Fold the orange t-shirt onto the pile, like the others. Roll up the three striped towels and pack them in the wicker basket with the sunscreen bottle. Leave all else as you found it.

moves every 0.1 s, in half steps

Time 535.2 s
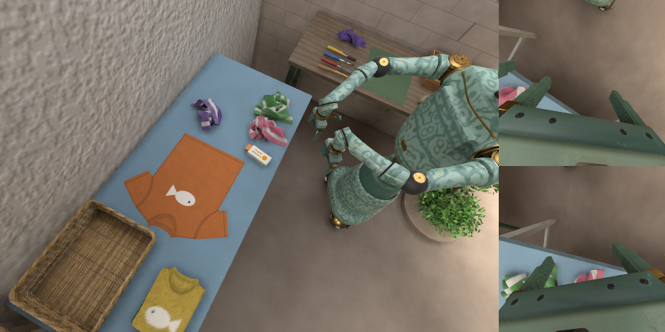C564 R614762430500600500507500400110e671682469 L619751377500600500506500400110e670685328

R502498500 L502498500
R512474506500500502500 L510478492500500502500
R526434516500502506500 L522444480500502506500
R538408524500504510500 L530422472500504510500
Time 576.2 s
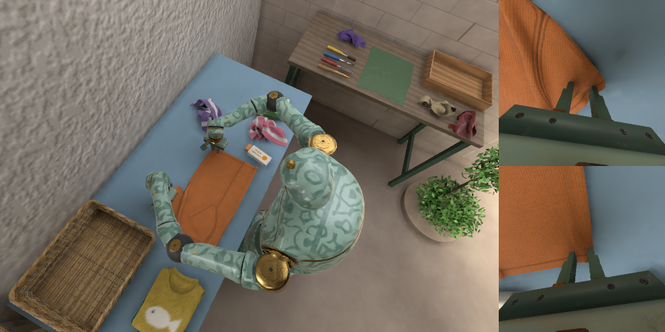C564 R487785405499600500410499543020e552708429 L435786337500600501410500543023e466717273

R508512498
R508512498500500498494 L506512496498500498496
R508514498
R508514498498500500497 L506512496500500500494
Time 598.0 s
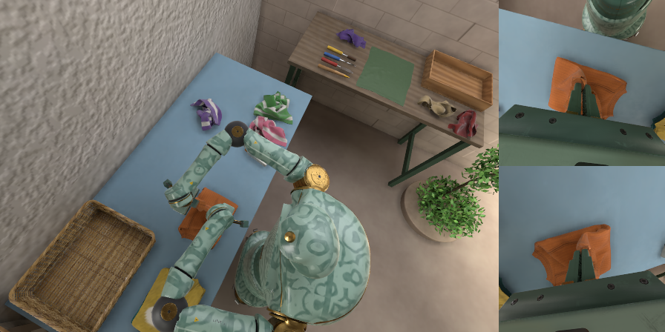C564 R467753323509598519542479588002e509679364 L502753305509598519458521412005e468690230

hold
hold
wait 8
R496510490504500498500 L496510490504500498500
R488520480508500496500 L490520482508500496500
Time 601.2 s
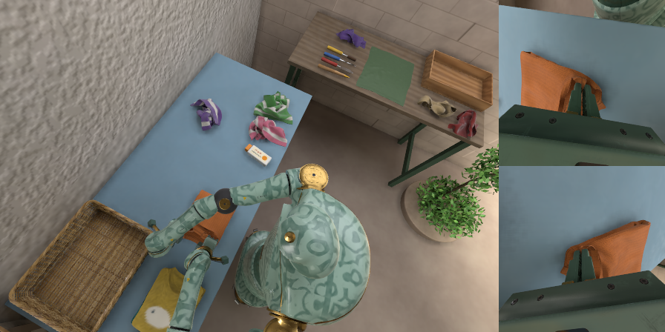C564 R455782302522587545537450578002e502709312 L491782286522587545463550422005e473720191

hold
hold
hold
hold
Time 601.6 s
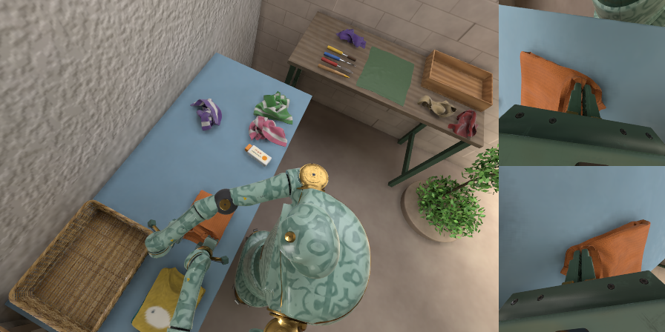C564 R455782302522587545537450578002e502709312 L491782286521587545463550422005e473719191

hold
R500498500498500502513 L500498500500500500513
R500494500498500502517 L500494498500500500516
R500490500496500502500 L498490496
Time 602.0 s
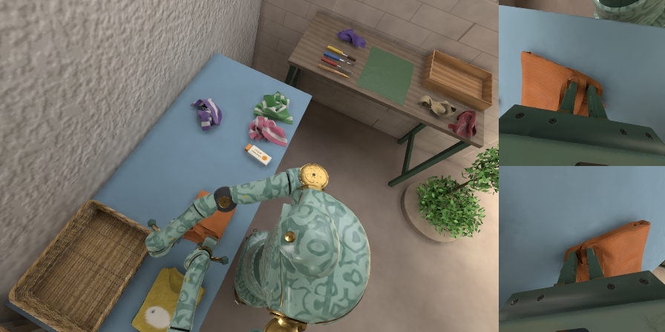C564 R455781302521587544538452579019e501708314 L491781286521587545463550422021e473719191

R500486496496500502505 L498486496498500502503
R500484496496500502500 L500484496496500502500
R502484498494500502503 L500482496494500502504
R502478504492500504500 L502478502492500504500
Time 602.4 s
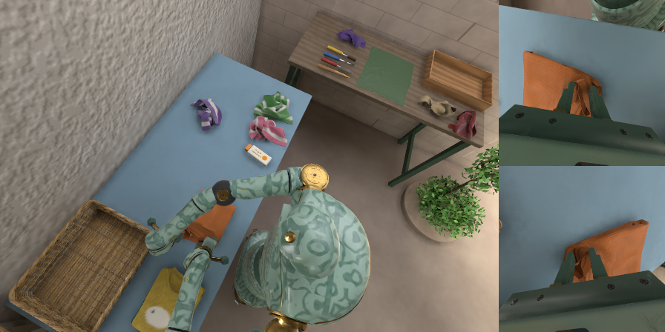C564 R455777301519590540539456581027e500704318 L490777285520589542462546420028e472716191

R506470510490500504504 L504472508488500506504
R508466512488500504500 L508468512486502508500
R506468512486500506504 L508466512486502508503
R506466512486500506500 L506466512486500506500
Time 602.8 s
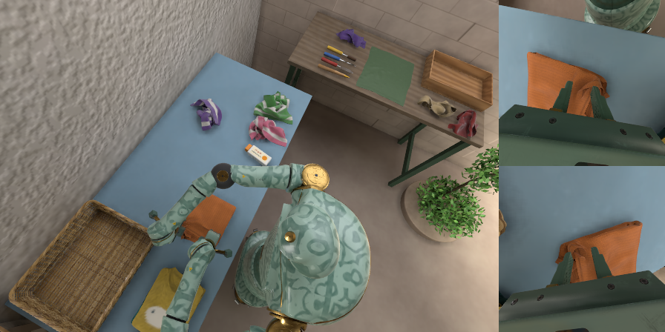C564 R456770304515594532540465585035e499697332 L492770288515593533459536416035e469709199

R508468510488500504500 L506470510486500506500
R506480506494500502500 L504482506
hold
hold
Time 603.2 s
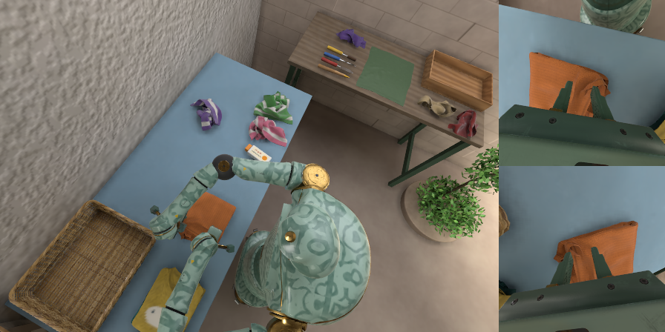C564 R456767305513595528541469586035e499694339 L492767289513595528459531414035e467704205

hold
L502498500
hold
L502498500
L502498500
hold
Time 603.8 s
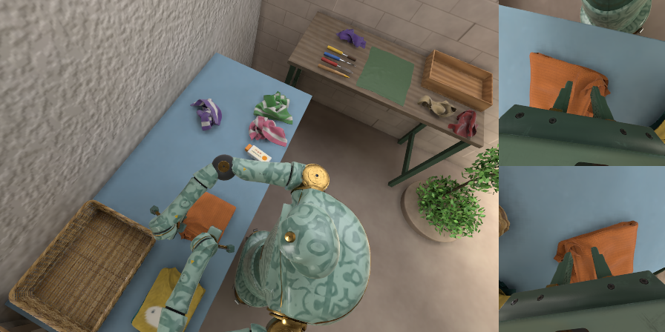C564 R456767305513595528541469586035e499694338 L492767289513595528459531414035e467704205

hold
R516502528494500504500 L514500526494500504500
R530504556486500506500 L528502554486500506503
R536504570484502506500 L534504568484500508500
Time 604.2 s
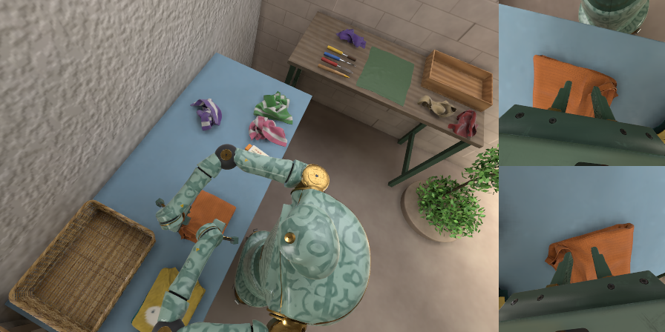C564 R459768311511597523541474587035e501694349 L495767294511597523458526413038e466702215

R536504568484502506503 L532504564486500508500
R536504562486500506500 L530502560486500508500
R536502562486500506500 L530502562486500506500
R536504566484500506500 L532502564486500508500
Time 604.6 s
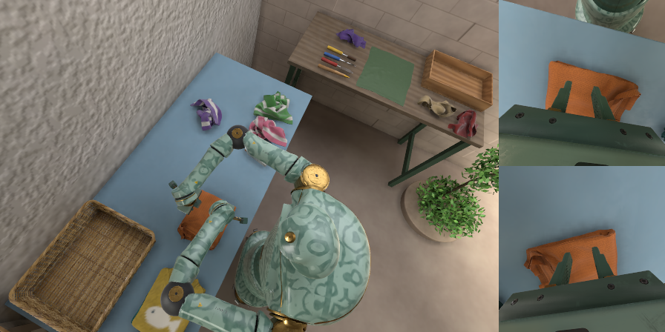C564 R468769328505599511543488590038e511694371 L502768311505599510457512410038e470698238

R536504566484500506500 L532504562486500508500
R534502564486500506500 L530502562486500508500
R532502558488500506500 L528502556488500506500
R520502536492500504500 L520500534494500504500
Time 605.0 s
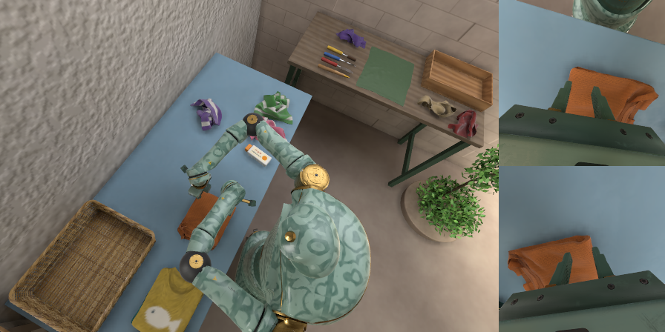C564 R475770341500600500543500590038e526696387 L509769323500600500457500410038e481696258

hold
hold
L498500498
hold
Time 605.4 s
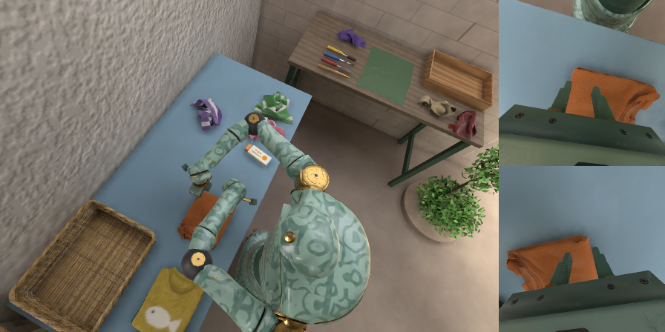C564 R475770341500600500543500590038e527696389 L509769324500600500457500410038e482696260

hold
hold
L498502500
hold
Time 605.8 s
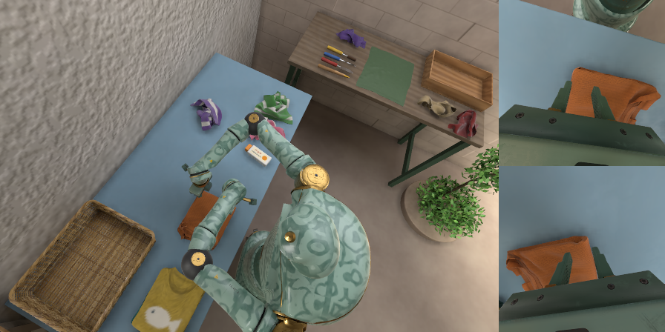C564 R475770342500600500543500590038e527696389 L508770324500600500457500410038e482696260

hold
hold
R506518500496500502500 L502518502496500502500e510516512
R510538500492500504496 L504538506492500504496e520528524
R510546502490500506500 L506544510490500506500e526528528
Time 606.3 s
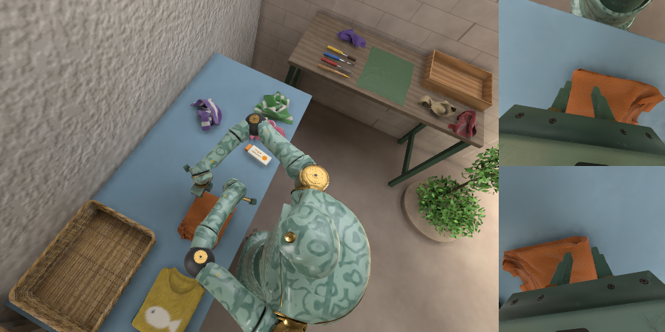C564 R476774342499600497543503590034e529699390 L509774325499600497457497410035e484699262

R510542500490500506500 L504542508490500506500
R506530500 L502530504
R502520498498500500500 L500520500e506524500
R502516498 L500516498e502528496
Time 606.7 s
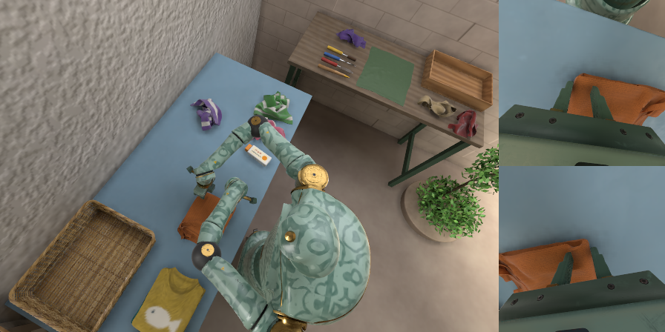C564 R477781342496600492543509590034e531704391 L509781326496600492457491410034e488705265

R502514500 L502514500e502524496
R502512500 L502510500e502516498
R500508500 L500508500
R500506500500500500497 L500508500
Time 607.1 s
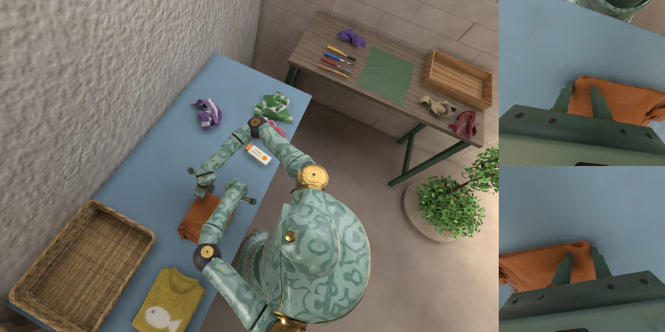C564 R477784342496600492543509590035e531705391 L509784326496600492457491410034e489709265

R502508500500500500496 L500506500
R502506500 L500504498
R502504500500500500503
hold
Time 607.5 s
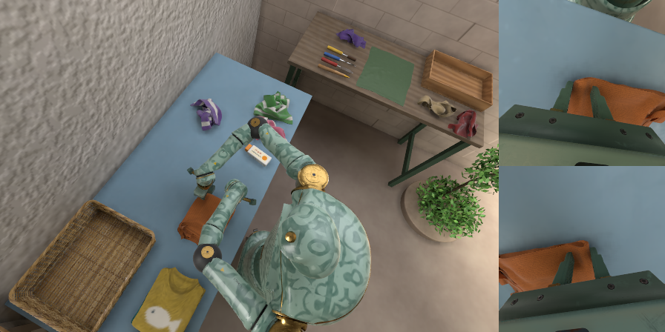C564 R477784342496600491543510590034e532706391 L509785326496600492457491410034e489709265

hold
L500500500
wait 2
L500502500
L500504500
hold
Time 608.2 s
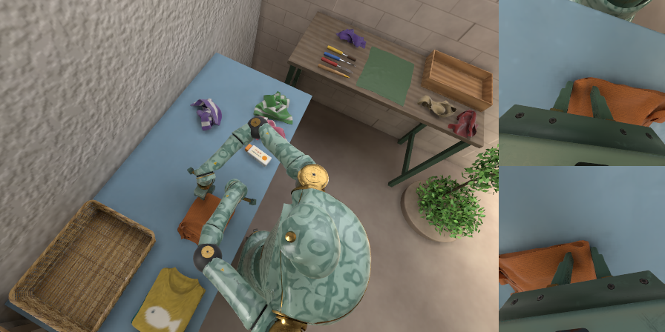C564 R477784342496600491543510590034e532706391 L509785326496600492457491410034e489709265

hold
L500504500
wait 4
R500504500502500500494 L500504498500500500494
R500504498502500500490 L500504498500500500490
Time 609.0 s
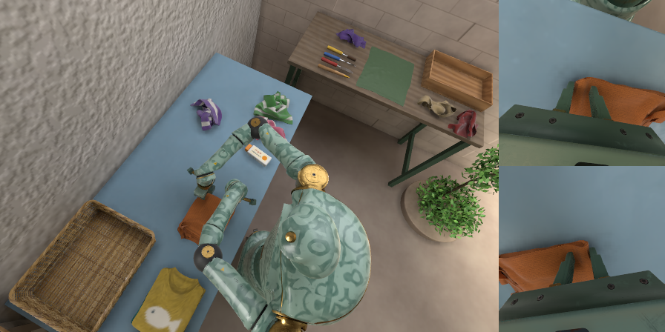C564 R477784341496600492543510590025e532706391 L509785326496600492457491410026e489709265

R500504498 L500504498
R500504500500500498495 L500504498500500498494
R500504500 L498504496
R500506498502500500494 L498504498500500500495
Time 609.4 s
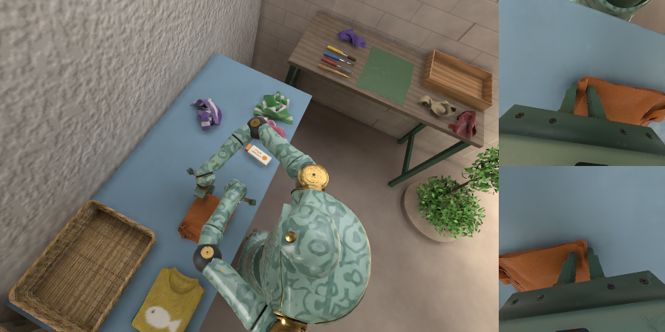C564 R477784341496600491543510590017e531706391 L509785325496600492457491410017e489709265

L500504498
R500506500500500500494 L500506498500500500495
R500506498500500498500
R500506498502500498495 L498504496502500498495
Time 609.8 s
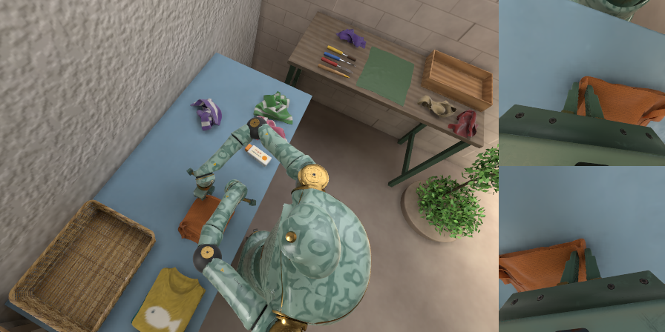C564 R476784340496600492543509590011e531706390 L509785325496600492457491410010e489709265

R498506498
R498506498500500500500 L498506496500500500496
hold
R500506498500500500495 L500504496
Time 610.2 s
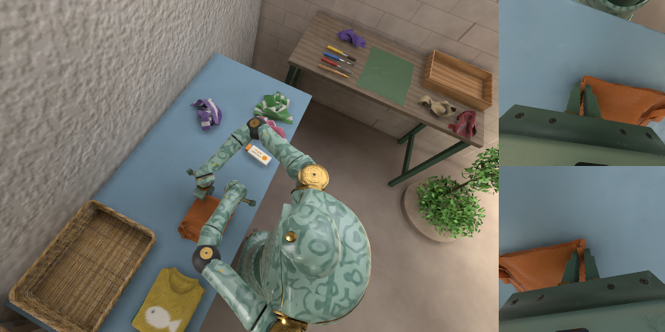C564 R476784340496600492543509590009e530706390 L508785325496600492457491410008e488709264

R498506496
L498506496
hold
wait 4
R498500498 L500498496
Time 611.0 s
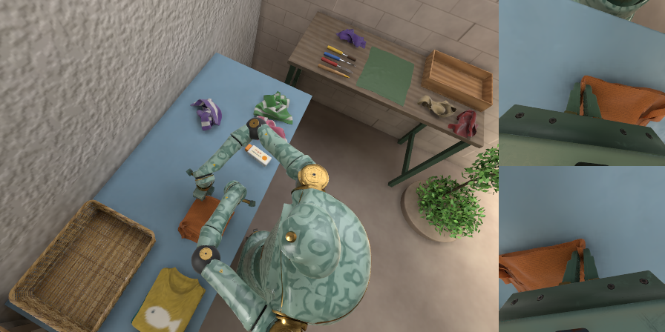C564 R476784340496600492543509590009e530706390 L508785324496600492457491410008e488709264

R498494498 L500490496500500498500
R498490496502500500500 L498486498
R500486498 L500484498
R500486498502500498500 L500484498502500500500
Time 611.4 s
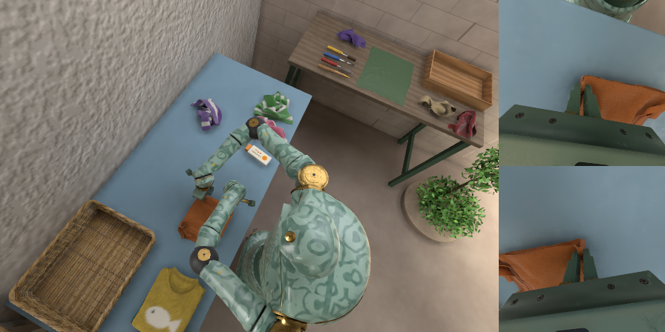C564 R476782339496600493543508590007e530705390 L508782324497600493457492410008e486707263

R498484498 L500482498
R498474496502500500500 L500472494502500498500
R498464494502500500500 L498462492502500498500
R496460492504500498500 L496460492502500498500
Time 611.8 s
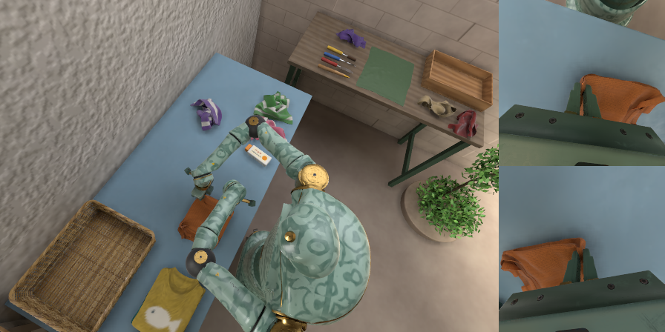C564 R475776339497600494543507590007e529702390 L508776323497600495457494410008e484703261

R496460492 L498460492502500498500
R496460492502500498500 L498460492502500498500
R498460492502500498500 L498460492502500498500
R498460492504500498500 L496460492502500498500
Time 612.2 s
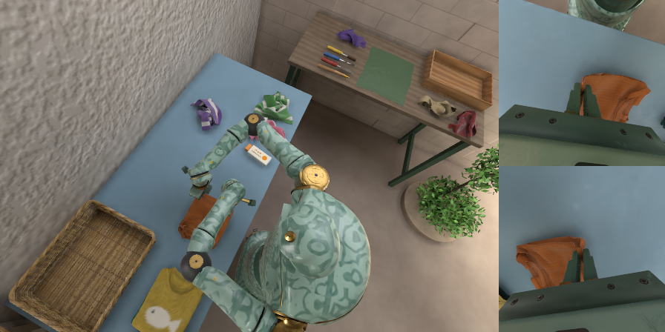C564 R475767337498600496543504590007e527697388 L507767321498600497457496410008e481697258

R496460492 L496460492502500498500
R496460492502500500500 L498460492502500500500
R496460492502500500500 L498460492502500500500
R498460492504500498500 L498458494504500498500
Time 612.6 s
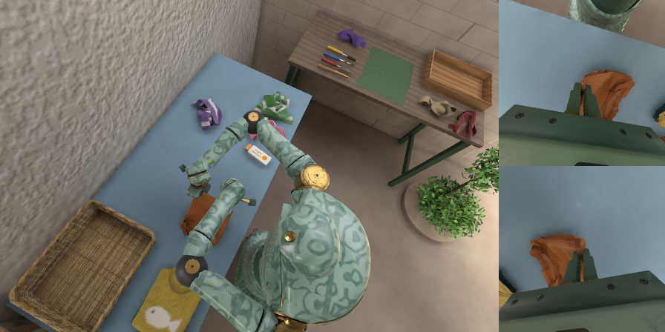C564 R474758335499600498543502590007e525692387 L506758319499600499457498410008e479691255

R498458494 L498458494
R500454498 L500456498
R504450504 L504450504e502474500
R504448508 L506448506
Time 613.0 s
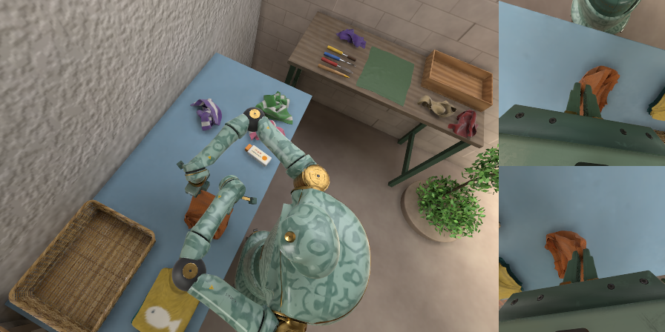C564 R474748335500600500543501590007e525686387 L506748319500600500457500410008e478685253

R502448506 L504448506
R504448506 L504448506
R506448506 L506450506
R504448508 L506448508
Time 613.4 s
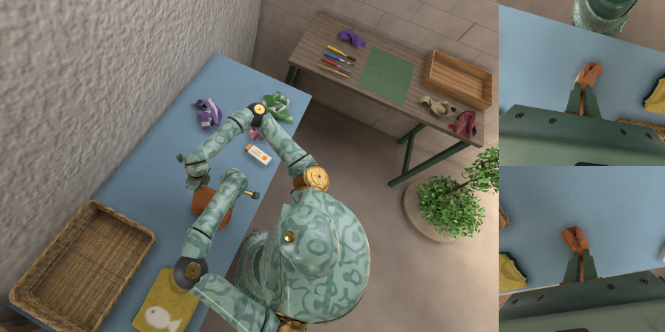C564 R475737337500600500543501590007e527680387 L507737321500600500457500410008e480677254

R502448508 L504448508
R504448506 L504448506
R504448506 L504448506
R504448506 L504450506
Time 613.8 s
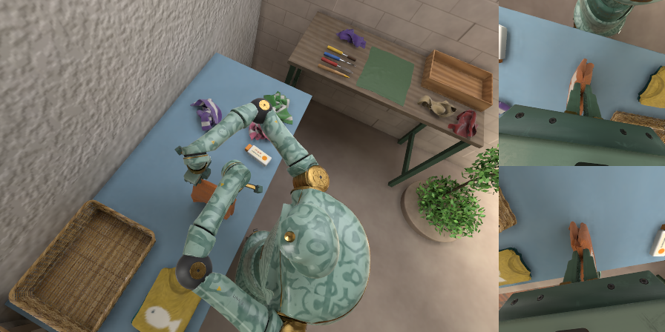C564 R475725338500600499543501590007e529674387 L507725322500600500457500410008e483669255

R504448506 L504448508
R504448506 L504448506
R504452506 L506452506e514478504
R502470504 L504470504
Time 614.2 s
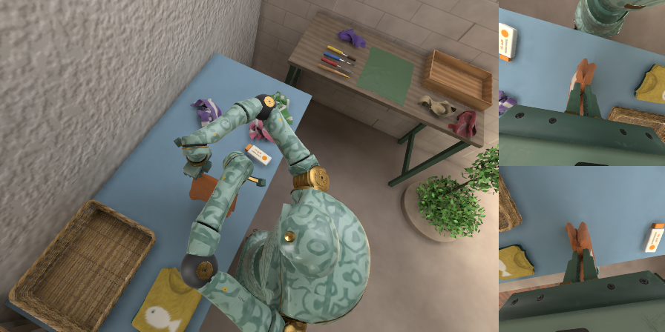C564 R476714340500600499543501590007e531668387 L508714324500600500457500410008e486663256

hold
hold
hold
R502498498 L502498498
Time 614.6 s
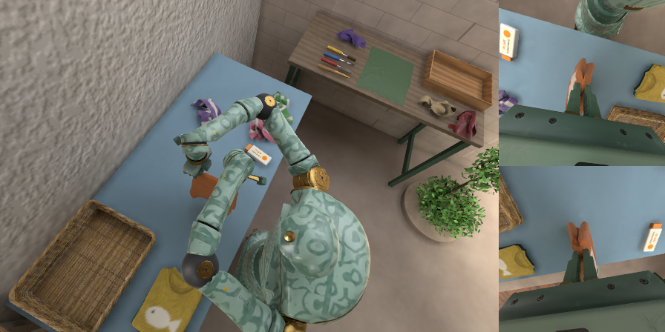C564 R476713340500600500543500590007e531667387 L508713324500600500457500410008e487663256

hold
L502498498
R500498498 L502498498
hold
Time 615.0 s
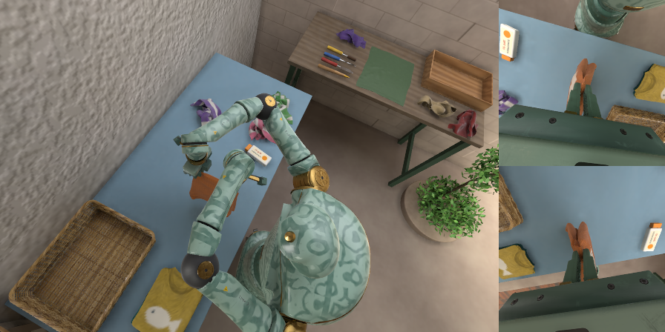C564 R476713340500600500543500590007e531667386 L508713324500600500457500410008e487662256

L500498498
hold
hold
hold
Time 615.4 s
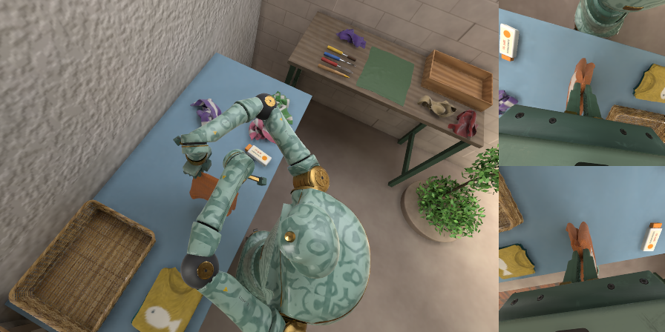C564 R476713340500600500543500590007e531667386 L508713324500600500457500410008e487662255

hold
R502500498
hold
hold
hold
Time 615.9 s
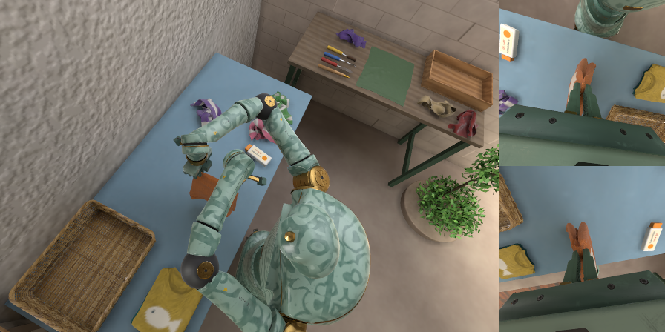C564 R476713340500600500543500590007e531667386 L508713324500600500457500410008e487662255

hold
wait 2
B500501500
B500506500
B501516500
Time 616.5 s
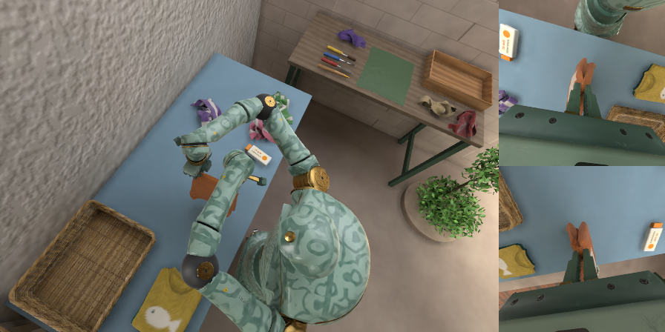C564 R476713339500600499543501590007e531667385 L508713324500600500457500410008e486662254

B502526500
B502536500
B502546500
B503553500
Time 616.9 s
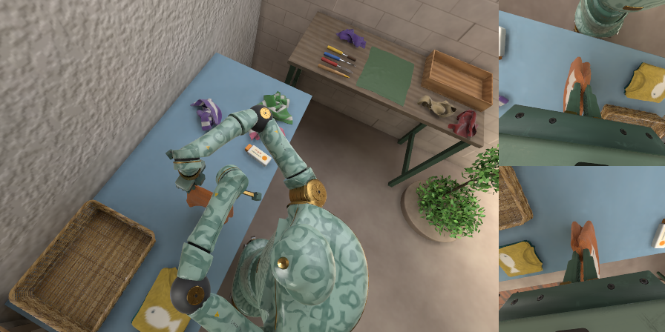C564 R471713324500600499543501590007e526667371 L503713308500600500457500410008e481662239

B504558500
B504563500
B504565500
B504564500
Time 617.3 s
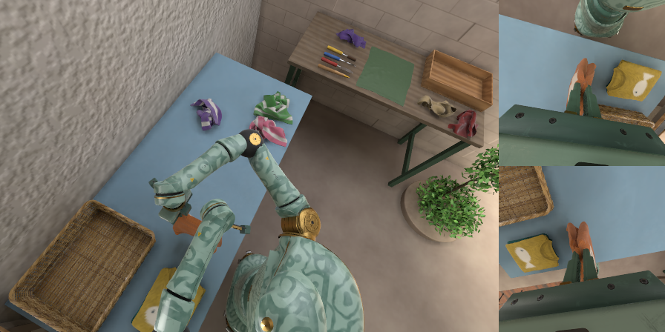C564 R462713298500600500543500590007e517667345 L494713282500600500457500410008e472662214

B503563500
B503559500
B503553500
B503545500
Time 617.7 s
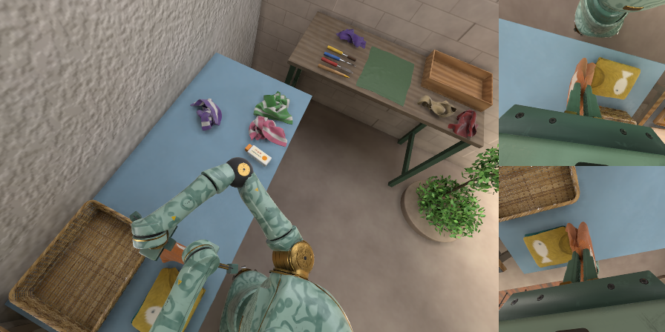C564 R453713273500600500543500590007e509667320 L485713257500600500457500410008e464662189

R502500504500502500500 B502536500
B501526500
R502498502500500500500 B501515500
hold
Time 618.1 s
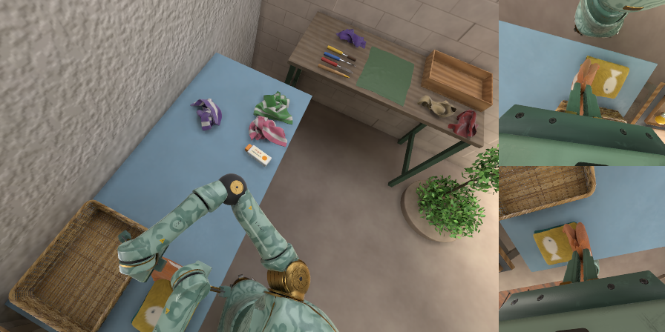C564 R449713261500600500543500590007e504667308 L481712245500600500457500410008e460662178

R502500504
hold
hold
hold
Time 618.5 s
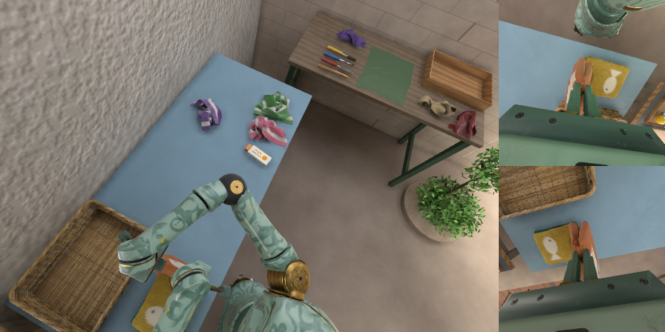C564 R449713262500600500543500590007e504667308 L481713246500600500457500410008e460662178

hold
hold
hold
hold
